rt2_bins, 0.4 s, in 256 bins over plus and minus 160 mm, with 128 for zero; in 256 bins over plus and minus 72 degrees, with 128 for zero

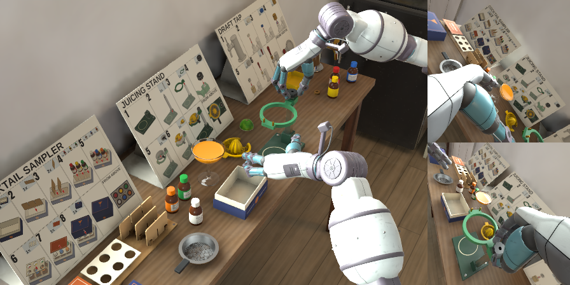R 657 -299 218, -1 0 -100, 90 43 -1, 23, tips 21 35 153, 34 77 154, 9 80 154. L 642 24 240, 41 -84 -35, -80 -52 31, 119, tips 21 14 152, 30 -130 154, 6 -130 154. Base. Camera 423 1129 1163, 26 -74 -63, -95 -33 0

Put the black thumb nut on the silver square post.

0 128 128 128 127 127 57 238 127 121 130 129 131 129 128 132 129 128 128 128 128 128 128 0 128 128 128 128 128 128 128 128 128 128 128 128
